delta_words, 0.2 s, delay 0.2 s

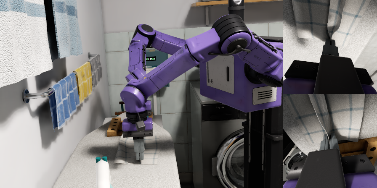R -32 446 1225, 0 100 -1, -100 0 6, 6. L -34 444 998, 0 100 1, 100 0 -5, 2. Base. Camera 612, -2 23 97, 100 7 0

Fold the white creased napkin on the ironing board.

R right 3 up 2 tipaway 1 tipleft 12 close 1 L right 2 up 1 near 1 tipleft 12 close 2 B500500500
